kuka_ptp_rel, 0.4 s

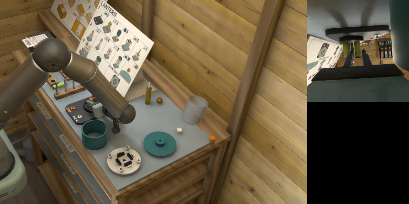R joints 23 35 4 112 55 80 31, 469 41 80, -8 91 -41, -100 -9 1, 25. Torso joints 516. Camera -62 -975 1100, 48 58 -66, 81 -58 8

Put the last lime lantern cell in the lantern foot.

PTP_REL {A1 0.04, A2 -3.99, A3 0.09, A4 -0.24, A5 -0.23, A6 2.46, A7 3.46}
